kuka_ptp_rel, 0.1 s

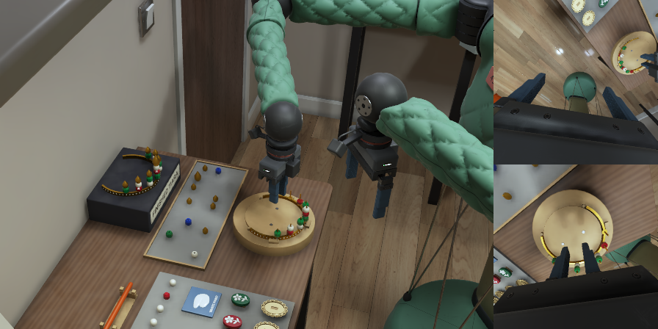R joints 85 38 -95 115 -97 84 -51, 671 -68 903, 0 0 -100, -79 -62 0, 25. L joints 99 55 -85 126 -79 97 -108, 608 207 1120, 0 0 -100, 0 -100 0, 110. Torso joints 661. Base. Camera 1145 1067 1948, -26 -74 -62, -95 31 3

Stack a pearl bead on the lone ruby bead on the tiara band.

R: PTP_REL {A1 -0.23, A2 -1.34, A3 0.11, A4 -3.19, A5 0.24, A6 -0.17, A7 -3.74}
L: PTP_REL {A1 0.02, A2 0.01, A3 0.01, A4 0.05, A5 0.01, A6 0.01, A7 0.04}
